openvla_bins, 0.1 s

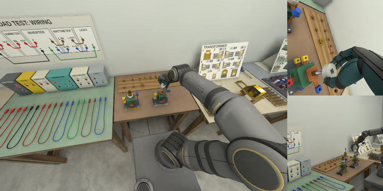R 128 -67 601, 24 48 85, -52 -68 53, 30, tips 13 18 104, 20 61 105, 5 60 105. Base. Head -10 52. Camera 613, 0 -62 -79

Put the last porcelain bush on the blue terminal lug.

129 130 129 128 128 128 46 128 128 128 128 128 128 128 128 128 128 128 128 128 128
